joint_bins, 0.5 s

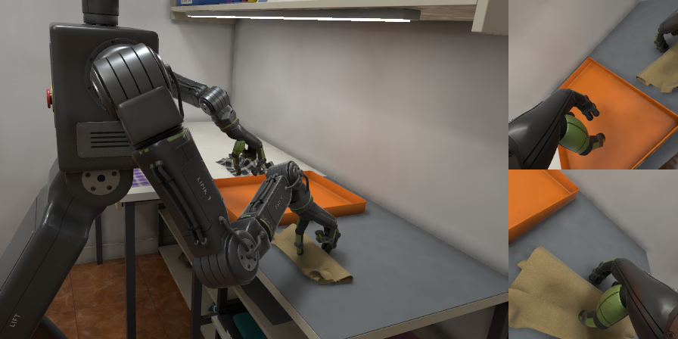R joints 24 16 -43 99 1 -80 46, 496 -87 818, 1 -2 -100, 100 -3 1, 58, tips 15 11 125, 24 83 126, 6 84 125, -10 40 66, -21 39 59. L joints 68 62 -86 127 38 -66 66, 432 200 930, 0 1 -100, -99 16 0, 30, tips 15 -24 124, 24 -69 125, 7 -69 125, -10 -40 66, -21 -39 59. Torso joints 471. Base. Camera -67 -891 1318, 41 86 -30, 91 -41 7

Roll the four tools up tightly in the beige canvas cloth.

128 128 128 128 128 128 128 111 128 135 128 127 121 128 128 121 128 128 128 128 128 128 128 128 128 128 128 128 128 128 81 128 128 128 128 128 128 128 128 128 128 128 128 128 128 128 128 128 128 128
